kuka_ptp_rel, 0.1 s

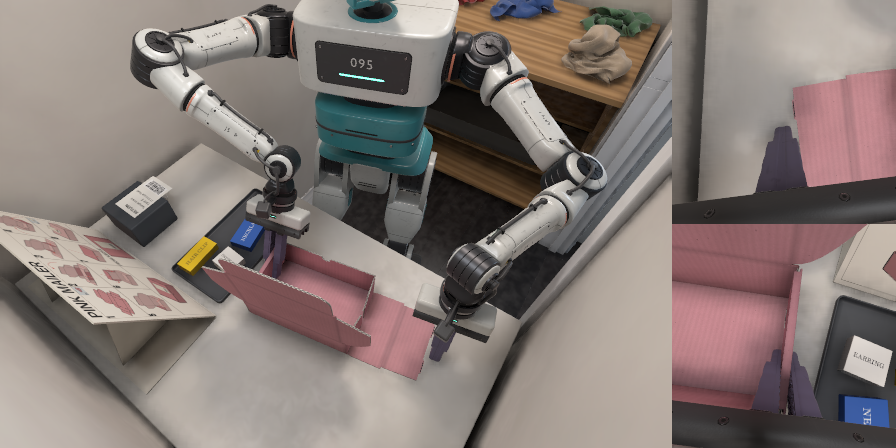R joints 108 23 -124 112 66 -62 103, 501 -103 21, 45 -5 -89, -11 -99 0, 9. L joints 69 44 -68 82 69 -86 30, 576 280 14, 18 -2 -98, -9 -100 0, 0. Torso joints 359. Base. Camera 881 198 800, -56 -21 -80, -31 95 -3

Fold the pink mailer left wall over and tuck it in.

R: PTP_REL {A1 0.03, A2 0.03, A3 0.00, A4 0.06, A5 -0.02, A6 -0.02, A7 0.03}
R: GRIP(6.8)
L: PTP_REL {A1 0.05, A2 -0.27, A3 -0.01, A4 0.33, A5 -0.12, A6 -0.22, A7 0.55}
L: GRIP(0.3)
